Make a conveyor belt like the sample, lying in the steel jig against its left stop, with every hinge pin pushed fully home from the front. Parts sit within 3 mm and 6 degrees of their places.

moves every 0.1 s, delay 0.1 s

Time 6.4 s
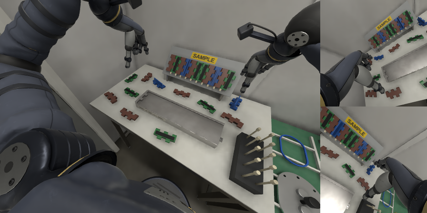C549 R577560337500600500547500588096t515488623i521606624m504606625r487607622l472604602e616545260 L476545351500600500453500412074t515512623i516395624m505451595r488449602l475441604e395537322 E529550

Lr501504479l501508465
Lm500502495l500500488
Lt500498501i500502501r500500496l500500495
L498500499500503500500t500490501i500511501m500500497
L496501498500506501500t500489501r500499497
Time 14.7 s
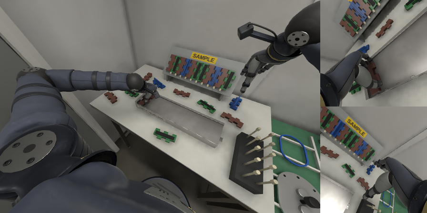C549 R577560337500600500547500588096t515488623i521606624m504606625r487607622l472604602e615545260 L482615365489599508447500415041t516493625i515418625m506455563r490457556l478458551e396554324 E529550

L495501504
L497501503t501485499i501512499
Lt500495500i500504500
L500501500t500501500i500499500
Lt500502500i500498500
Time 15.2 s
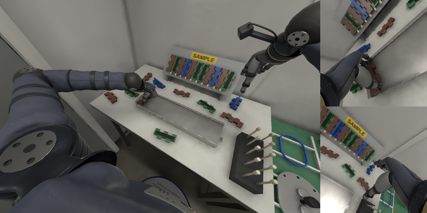C549 R577560337500600500547500588096t515488623i521606624m504606625r487607622l472604602e616545260 L480615366489599508447501415043t516494624i515418626m506455563r490457556l478458551e395554323 E529550

Lt500503500i500497500
Lt500504500i500496500
L500500500t500507500i500489500m500501505r500501502l500502504
Li500488500m500502507r500502506l500501503
Lt499504500i500490499m500502507r500501504l501502506
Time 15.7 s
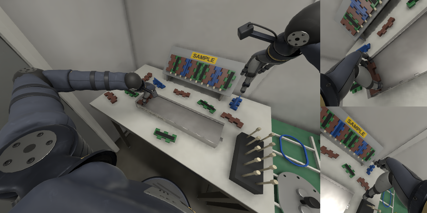C549 R577560337500600500547500588096t515488623i521606624m504606625r487607622l472604602e616545260 L480615366489599508447500415053t516500625i515409626m506455565r490458557l478459553e395554323 E529550

Lt499501500i500499500m500501507r500501503l501500503
Lt499496500i500502500m500500505r500501505l501501505
Lt500489501i500510501m500500501r500501503l500500502
Lt500483501i500516501m500500497r500499499l500500499
Lt500483500i501516500r500500497l501500497
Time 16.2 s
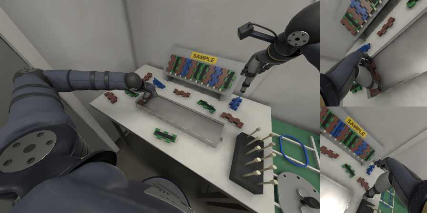C549 R577560337500600500547500588096t515488623i521606624m504606625r487607622l472604602e616545260 L480615366489599507447500415048t515497625i515411626m506457573r490460564l479461558e395554323 E529550

Lt500494500i501504500m500500497r500500497l501499497
Lt500504499i500492499m500500497r500500497l501499498
Lm500499498r500499499l500499499
Lm500500501r500500501l500500501
Lt499504500i500496500m500500506r500501503l500501502
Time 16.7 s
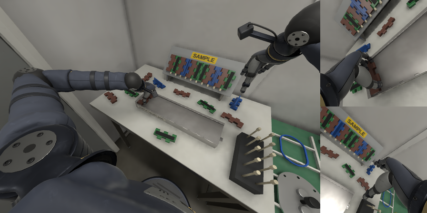C549 R577560337500600500547500588096t515488623i521606624m504606625r487607622l472604602e616545260 L480615366489599507447500415049t516497624i515409625m506456568r490459560l479459555e395554323 E529550

L500499500t499504500m500500506r500500502
L501494499r500500502l500500502
L502487499r500500502l500500502
L501480499500501500500
L498478500500505500500r500500502
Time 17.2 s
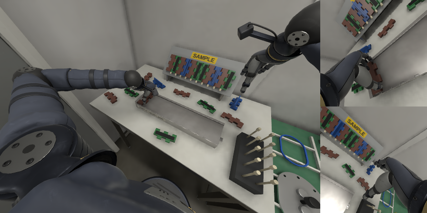C549 R577560337500600500547500588096t515488623i521606624m504606625r487607622l472604602e616545260 L481611366489599507447500415053t515500625i515407626m506456574r491460564l479460558e395553323 E529550

L491483504500513501500t501499500r500500502l500500501
L483489508500520501500t501500500i500499500l500501501
L477494511501526501500t500495500i500504500
L474497513501529501500t500499500i500501500
L473499514501530500500t500495500i500504500
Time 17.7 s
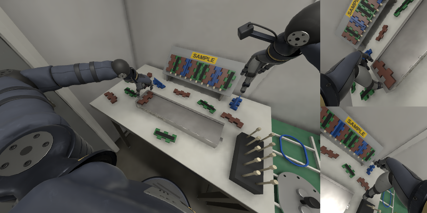C549 R577560337500600500547500588096t515488623i521606624m504606625r487607622l472604602e616545260 L473604370490599512422500437050t515498625i515408626m506456574r491460566l478461559e388551316 E529550

L474501514501531500500t500502500i500499500
L474502513502531501500i500499500
L473503514502532500500
L472505514501533500500
L471507515501535500500
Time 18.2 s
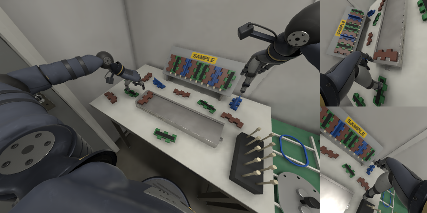C549 R577560337500600500547500588096t515488623i521606624m504606625r487607622l472604602e616545260 L459605377498598518401500489052t515499625i515408626m506456574r491460566l478461559e383551310 E529550

L470508515502536500500
L472510515502535499500e516501521
L475512514502531500500e519501521
L480513511502524500500e518503520
L486515507500517500500
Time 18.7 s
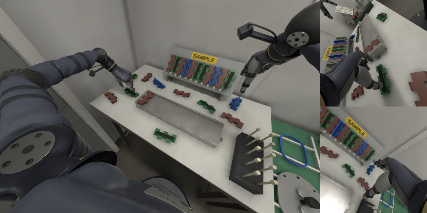C549 R577560337500600500547500588096t515488623i521606624m504606625r487607622l472604602e616545260 L444612385511598518414500551052t515499625i515408626m506456574r491460566l478461559e392552320 E529550

L492511504500510501500
L497507502
L499503500
hold
hold
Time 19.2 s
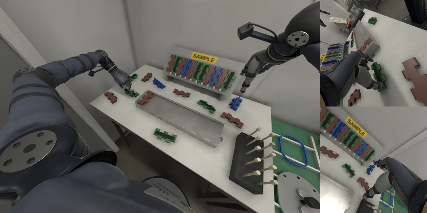C549 R577560337500600500547500588096t515488623i521606624m504606625r487607622l472604602e616545260 L441615386512598517419500558052t515499625i515408626m506456574r491460566l478461559e395553323 E529550

hold
hold
L501508500500501500500
L501517499
L501520500
L501518501
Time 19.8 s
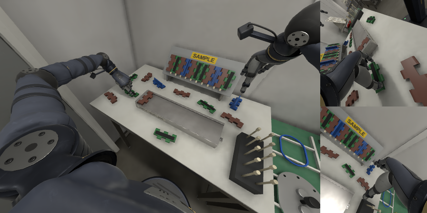C549 R577560337500600500547500588096t515488623i521606624m504606625r487607622l472604602e616545260 L442621386512598517419500559052t515499625i515408626m506456574r491460566l478461559e396555324 E529550

L501513501
L501509501
L502504502
Lt500497500i500503500
Lt500496500
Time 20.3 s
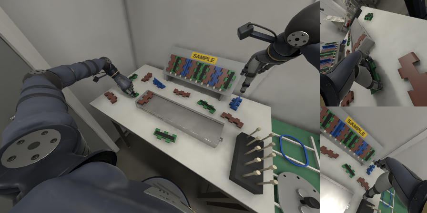C549 R577560337500600500547500588096t515488623i521606624m504606625r487607622l472604602e616545260 L443625387512598517419500559051t515499625i515408626m506456574r491460566l478461559e397557325 E529550

L500500500i500503500
Lt500496500i500504500
Lt500496500
Lt500496500i500504500
Lt500496500i500504500
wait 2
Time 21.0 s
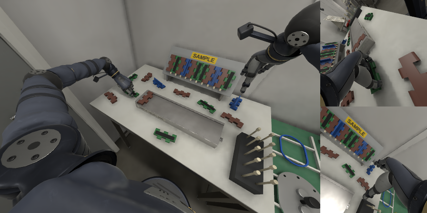C549 R577560337500600500547500588096t515488623i521606624m504606625r487607622l472604602e616545260 L443625387512598517419500559043t515493625i515413626m506456574r491460566l478461559e397557325 E529550

Lt500490500i501509500m500500498r499500498l501499498
Lt500484499i501516499m500500497r500500497
Lt501483499i501517499m500500497l501499497
Lt501482498i501518498m500500497r500500497
L500495500m500500497r500500497l500500498
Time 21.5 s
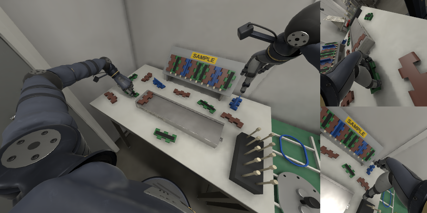C549 R577560337500600500547500588096t515488623i521606624m504606625r487607622l472604602e616545260 L443625387512598517419500559039t515491625i515415625m506456571r490460563l479460557e397557325 E529550

L500487500m500500497l500500498
L500474499m500500497r500500497l500500498
L503464498500498500500
L512462493500490500500m500500497r500499497l500499498
L521465487500481501500
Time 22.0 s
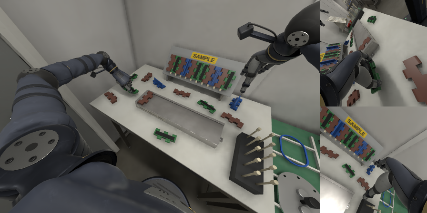C549 R577560337500600500547500588096t515488623i521606624m504606625r487607622l472604602e616545260 L443615387512598517419500558039t515490624i515416625m506456567r490460560l479460554e395554323 E529550

L529472482500473501500m500500497l500499498
L534478479499468501500m500499498r499499498l500499498
L537484477498466501500
L537488478498466501500
L536491479499467500500m500499499r500498499
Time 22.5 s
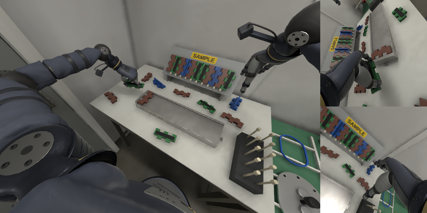C549 R577560337500600500547500588096t515488623i521606624m504606625r487607622l472604602e616545260 L458602378500598519401497512040t515490624i515416625m506455563r490458556l478458551e386551313 E529550

L535494480499468500500
Re499500500 L534496480498469500500e507495509
L533498481498469500500
L534501481498468500500
L535505480498466500500
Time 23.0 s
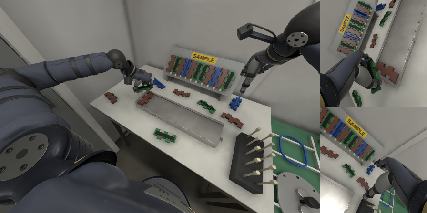C549 R577561337500600500547500588096t515488623i521606624m504606625r487607622l472604602e616545260 L476599367489599513411496455040t515490624i515416625m506454563r490457556l478458551e388549316 E529550

L533509482499468500500
L529514484499472499500e536500528
L520518489499480499500
L510520494499490500500
L503518498
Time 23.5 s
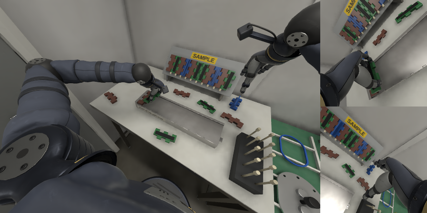C549 R577561337500600500547500588096t515488623i521606624m504606625r487607622l472604602e615545260 L492605358485599503444495417040t515490624i515416625m506454562r490457556l478458551e404549330 E529550

L500512499500499500500
L500505500
hold
hold
hold
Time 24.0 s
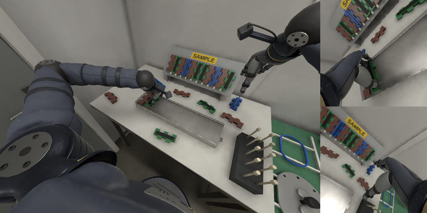C549 R577561337500600500547500588096t515488623i521606624m504606625r487607622l472604602e616545260 L493610358485599502447494415040t515490624i515416625m506454562r490457556l478458551e406552332 E529550

hold
L499505499
L499510499
L499510500
L500507501
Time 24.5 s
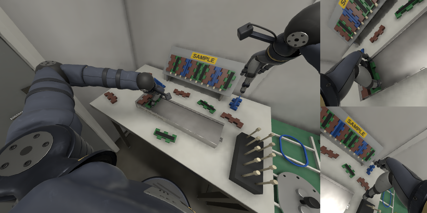C549 R577561337500600500547500588096t515488623i521606624m504606625r487607622l472604602e616545260 L492613357485599502447494415040t515490624i515416625m506454562r490457556l478458551e406552331 E529550

L501504502
L501502503501500499500
L500502502503500498500
L499502501504500497500
L497502502503500498500
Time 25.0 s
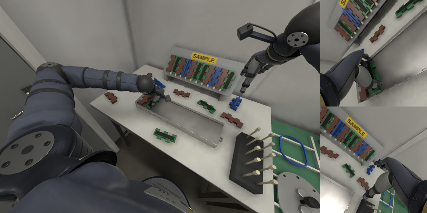C549 R577560337500600500547500588096t515488623i521606624m504606625r487607622l472604602e616545260 L493615358487599505447497415041t515492624i515417625m506454562r490457556l478458551e406554332 E529550

L496501503
L495501504501499500500
L493501505
L493500505500500500500
L493500505
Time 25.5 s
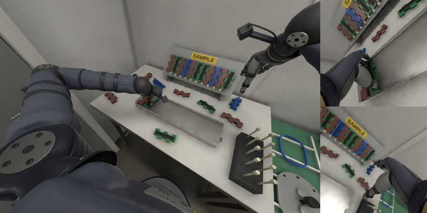C549 R577561337500600500547500588096t515488623i521606624m504606625r487607622l472604602e615545260 L490615360488599508447500415041t516492624i515417625m506454562r490457556l478458551e403554330 E529550

L495500504
Lt500486499i501512499
Lt500495500i500504500
Lt500501500i500499500
Lt500502500i500498500
Lt500503500i500496500
Lt500503500i500496500
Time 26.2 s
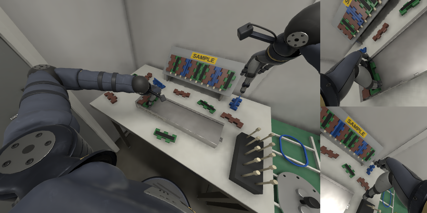C549 R577561337500600500547500588096t515488623i521606624m504606625r487607622l472604602e616545260 L489615361488599508447500415044t515494624i515415625m506454562r490457556l478458551e401554328 E529550

Lt500507500i500491500m500501505r500502504l500502504
Li500493500m500501506l500501503
Lt499503500i500496500m500500506r500502507l501502506
Lm500500506r500500504
Lt500499500m500501505r500500504l500500503
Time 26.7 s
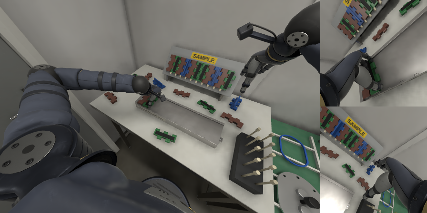C549 R577561337500600500547500588096t515488623i521606624m504606625r487607622l472604602e616545260 L489615361488599508447500415055t515501624i515406625m506455568r490459560l478460555e401554328 E529550

Lt500499500m500501504r500500502l500500502
Lr500500502l500500502
Lm500500501r500500502
Lm500500501
L500499499r500501501
L501494499
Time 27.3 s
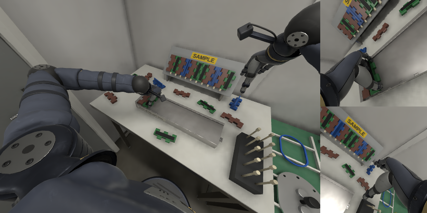C549 R577561337500600500547500588096t515488623i521606624m504606625r487607622l472604602e616545260 L489615361488599508447500415053t515500624i515407625m506456574r490459565l478461559e401554328 E529550

L502488499
L501482499500499500500
L498479500500498500500
L487482505500492500500
L473488510500485501500i500501500e488493492
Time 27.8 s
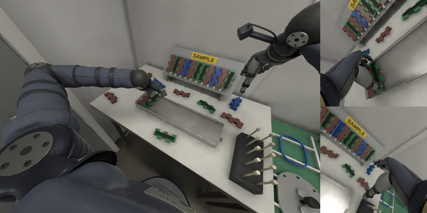C549 R577561337500600500547500588096t515488623i521606624m504606625r487607622l472604602e615545260 L488607361488599507449500414053t515500624i515407625m506456574r490460566l478461559e401552328 E529550

L459493515500477502500e483495487
L449496519501472502500e481498485
L444499521501470502500e483499484
L443501521500469502500
L443504521499468502500
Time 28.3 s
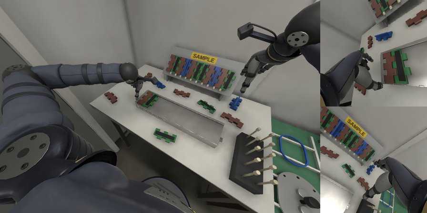C549 R577560337500600500547500588096t515488623i521606624m504606625r487607622l472604602e616545260 L460605371484599500500500400053t515500624i515407625m506456574r490460566l478461559e391550319 E529550

L443506522499468502500
L443507522500469502500
L444509522500470502500
L448511520500472502500
L454513517499475502500
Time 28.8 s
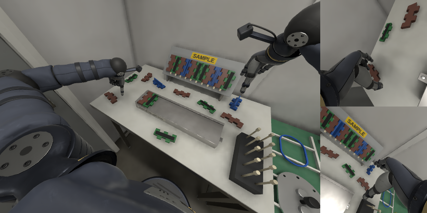C549 R577561337500600500547500588096t515488623i521606624m504606625r487607622l472604602e616545260 L430609381484598489554499416053t515500624i515407625m506456574r490460566l478461559e388551315 E529550

L466514512499481502500
L479513508500488501500
L490509504500494501500
L496506501
hold
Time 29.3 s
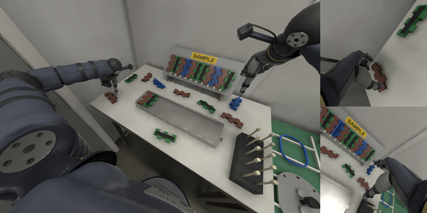C549 R577561337500600500547500588096t515488623i521606624m504606625r487607622l472604602e616545260 L419615385486598485570499429053t515500624i515407625m506456574r490460566l478461559e388552316 E529550

hold
hold
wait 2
L500508499501500500500
L499517499
L499520499
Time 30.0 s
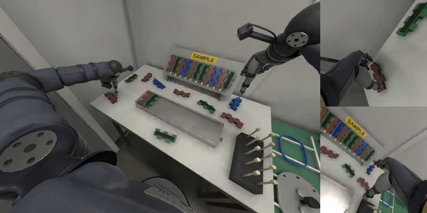C549 R577561337500600500547500588096t515488623i521606624m504606625r487607622l472604602e616545260 L419618385485598486570500429053t515500624i515407625m506456574r490460566l478461559e388553316 E529550

L499518500
L499513499
L499509498
L499505498
Lt500495500i500506500
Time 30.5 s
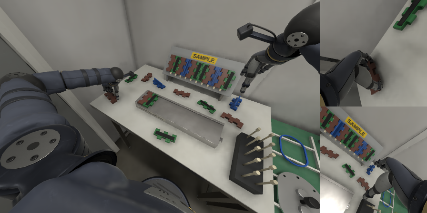C549 R577561337500600500547500588096t515488623i521606624m504606625r487607622l472604602e616545260 L418625384485598486570500429053t515500624i515407625m506456574r490460566l478461559e389554317 E529550

L499500499
Lt500495500i500506500
Lt500495500i500506500
Lt500495500i500506500
Lt500495500i500501500
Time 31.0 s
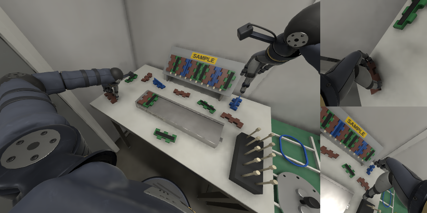C549 R577561337500600500547500588096t515488623i521606624m504606625r487607622l472604602e616545260 L418625384485598486570500429044t515494624i515415625m506456574r490460566l478461559e389554317 E529550

Li500505500
Lt501489500i501512500m500500497r500500498l500500498
Lt501483500i502519499r500500497l501500497
Lt501482499m500500497
L500499500t501481499i502519498m500500497r500500497l501499498
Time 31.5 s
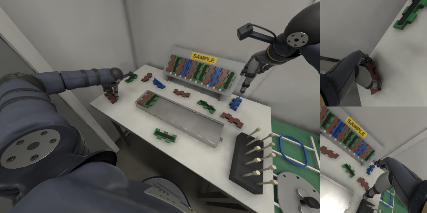C549 R577561337500600500547500588096t515488623i521606624m504606625r487607622l472604602e616545260 L418625384485598486570500429041t515493624i515417625m506456572r490460564l479461557e389554317 E529550

L500494500i501518498m500500497r500500497l501500498
L501486500m500500497l500500498
L501475499500501500500m500500497r500500497l500500498
L504467498500502500500
L517465493500508499500m500500497r500499497l500499498
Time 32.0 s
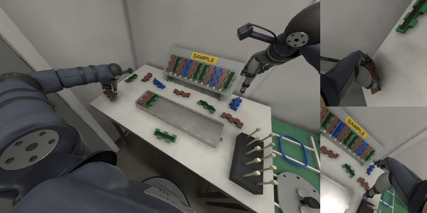C549 R577561337500600500547500588096t515488623i521606624m504606625r487607622l472604602e616545260 L418618384485598486569500428040t515492625i515417625m506456567r490460560l479460554e388553315 E529550

L532467487500514499500
Re499500500 L545473482499520499500m500500497l500499498e501493502
L554478479499525499500m500499498r499499498e505494507
L559483477499527498500e508496510
L560488476499528498500e511498512
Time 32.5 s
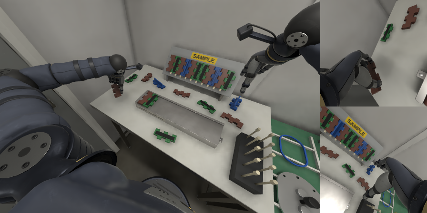C549 R577561337500600500547500588096t515488623i521606624m504606625r487607622l472604602e616545260 L440603376483598491541499409041t515492625i515417625m506456563r490459557l478459552e388550315 E529550

L560491476499528498500r500498499l500499499e514498514
L560494475499528498500e518497517
L560496476498528498500e521497519
L560498476498528498500e526497521
L560502476498528498500e530499522
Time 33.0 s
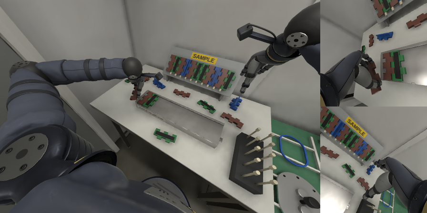C549 R577561337500600500547500588096t515488623i521606624m504606625r487607622l472604602e616545260 L472599363483599498490496401041t515492625i515417625m506455563r490457556l478458551e396549324 E529550

L559505477498527499500e530499522
L552511479498524499500
L542516483499519499500
L525520490499512499500
L510521496499505499500
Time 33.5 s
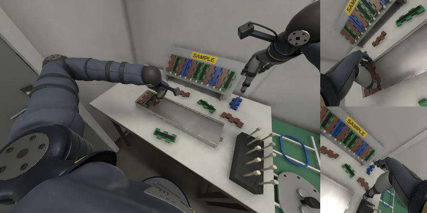C549 R577560337500600500547500588096t515488623i521606624m504606625r487607622l472604602e615545260 L499604353484599503449494414041t515492625i515417625m506455563r490457556l478458551e412549335 E529550

L502515499
L500509500
hold
hold
hold
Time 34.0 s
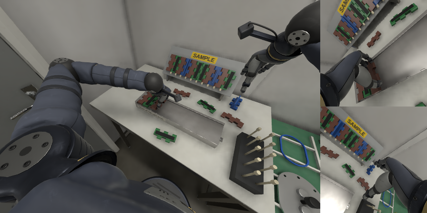C549 R577560337500600500547500588096t515488623i521606624m504606625r487607622l472604602e615545260 L501610352485599502448494415041t515492625i515417625m506455563r490457556l478458551e414552336 E529550

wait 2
L500505500
L500510500501501500500
L499510500
L500507500
L501504502
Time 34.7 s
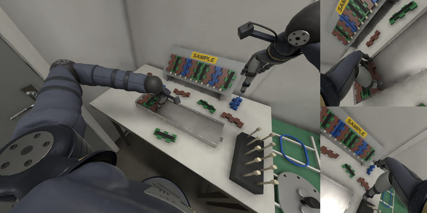C549 R577560337500600500547500588096t515488623i521606624m504606625r487607622l472604602e615545260 L500613353485599503447495415041t515492625i515417625m506455563r490457556l478458551e414554336 E529550

L502502503
L501502502502500498500
L499502501504500497500
L497502501504500498500
L496501502
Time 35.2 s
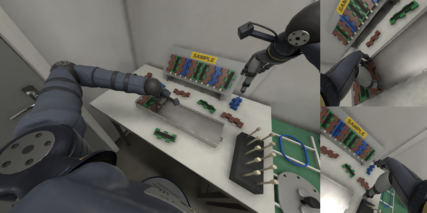C549 R577560337500600500547500588096t515488623i521606624m504606625r487607622l472604602e615545260 L501614354487599506447498415041t515493625i515418625m506455563r490457556l478458551e413555336 E529550

L495501504
L493500504
L493500505e493495497
L494500504
L496500503
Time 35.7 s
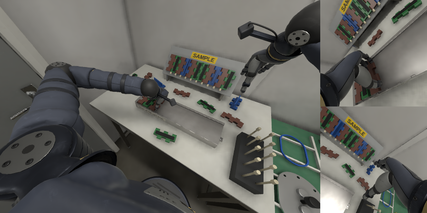C549 R577560337500600500547500588096t515488623i521606624m504606625r487607622l472604602e615545260 L498614355488599508447500415041t515493625i515418625m506455563r490457556l478458551e410554334 E529550

L498500502t499486499i501513499
Lt500495500i501504500
L500500500t500501500i500499500
Lt500502500i500498500
Lt500503500i500497500
Lt500504500i500496500
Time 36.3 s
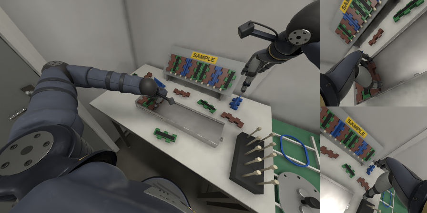C549 R577560337500600500547500588096t515488623i521606624m504606625r487607622l472604602e615545260 L497614356488599508447500415044t516495624i515416625m506455563r490457556l478458551e409553333 E529550

Lt500507500i500489500m500501505r500502504l500502504
Lt500505500i500491500m500502507l500501503
Lt500501500i500495500m500502508r500502507l501502506
Lm500500506r500500504l500500503
Lm500499504r500500503l500500503
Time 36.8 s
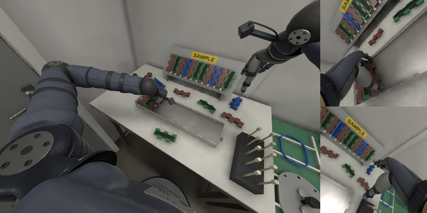C549 R577560337500600500547500588096t515488623i521606624m504606625r487607622l472604602e615545260 L497614356488599508447500415055t515502624i515406625m506457570r490459560l478459554e409553333 E529550

Lr500500502l500500502
Lr500500502
Lm500500501r500500502
Lr500500502l501500501
L500499500
L501494499r500501501
L502488499l500501501
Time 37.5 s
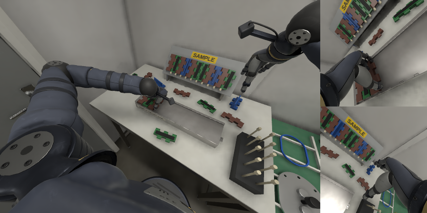C549 R577560337500600500547500588096t515488623i521606624m504606625r487607622l472604602e615545260 L497614356488599508447500415053t515500625i515406625m506456574r490459565l479460559e409553333 E529550

L502482499500501500500
L502478501501503500500
L500482508502510502500
L498489516503517504500
L496494523504523505500t500495501i500505501m500500499r500500499l500500499
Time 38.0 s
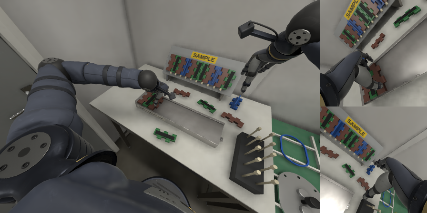C549 R577560337500600500547500588096t515488623i521606624m504606625r487607622l472604602e615545260 L498605357487599510441501419053t515500625i515406625m506456574r490460566l478461559e408550333 E529550

L495496528506528505500t499500500i500501500m500501500r500499500l501500500
L494498531507531504500t500496500i500504500m500500499e486496492
L493499531508532504500t500493500i500507500m500500497r500499498l500499498e488496493
Re501500499 L493501531508532503500t500488500i500511500m500500497r500500497l500500497e492497494
L493503530508532502500t500503500i500496500m500500501r500501501l500500501
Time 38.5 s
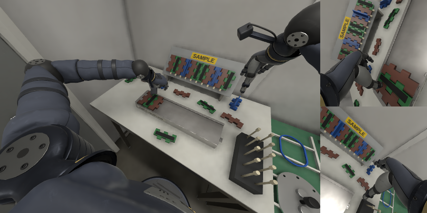C549 R577561337500600500547500588096t515488623i521606624m504606625r487607622l472604602e616545260 L495605372488595527409500459047t515496625i515411626m506456573r490459565l479461559e402550329 E529550

L494503529508530501500r500500502l500500502
L493504528508528501500r500500502l500500502
L493504527508527500500
L494504527508527499500
L494505528508528498500e512523507
